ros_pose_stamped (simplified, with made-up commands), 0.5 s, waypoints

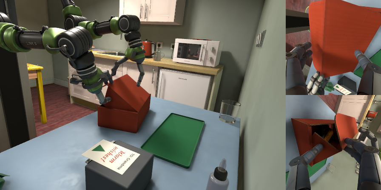R 553 -120 161, 8 84 -53, -25 54 81, 54, tips 0 -36 146, 12 35 147, -12 35 146. L 582 21 184, -30 -7 -95, 95 4 -30, 109, tips 0 64 146, 12 -62 147, -12 -62 147. Base. Camera 807 -713 358, -18 93 -31, 97 21 7
right_pose: {position: {x: 0.5532, y: -0.1200, z: 0.1608}, orientation: {x: -0.089, y: 0.871, z: 0.474, w: 0.095}}
right_gripper: {position: 0.0540}
right_thumb: {thumb_x: 0.0000, thumb_y: -0.0358, thumb_z: 0.1455}
right_index: {index_x: 0.0115, index_y: 0.0354, index_z: 0.1465}
right_middle: {middle_x: -0.0115, middle_y: 0.0351, middle_z: 0.1464}
left_pose: {position: {x: 0.5816, y: 0.0212, z: 0.1843}, orientation: {x: -0.681, y: -0.716, z: 0.129, w: 0.087}}
left_gripper: {position: 0.1089}
left_thumb: {thumb_x: 0.0000, thumb_y: 0.0638, thumb_z: 0.1456}
left_index: {index_x: 0.0115, index_y: -0.0622, index_z: 0.1465}
left_middle: {middle_x: -0.0115, middle_y: -0.0622, middle_z: 0.1469}
base: {forward: 0.0000, left: 0.0000, turn_left: 0.000}

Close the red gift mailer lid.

right_pose: {position: {x: 0.5533, y: -0.1198, z: 0.1607}, orientation: {x: -0.089, y: 0.871, z: 0.473, w: 0.095}}
right_gripper: {position: 0.0537}
right_thumb: {thumb_x: 0.0000, thumb_y: -0.0354, thumb_z: 0.1459}
right_index: {index_x: 0.0115, index_y: 0.0343, index_z: 0.1465}
right_middle: {middle_x: -0.0115, middle_y: 0.0355, middle_z: 0.1465}
left_pose: {position: {x: 0.5834, y: 0.0111, z: 0.1803}, orientation: {x: -0.709, y: -0.690, z: 0.102, w: 0.104}}
left_gripper: {position: 0.1091}
left_thumb: {thumb_x: 0.0000, thumb_y: 0.0635, thumb_z: 0.1453}
left_index: {index_x: 0.0115, index_y: -0.0632, index_z: 0.1463}
left_middle: {middle_x: -0.0115, middle_y: -0.0627, middle_z: 0.1467}
base: {forward: -0.0003, left: 0.0000, turn_left: 0.000}
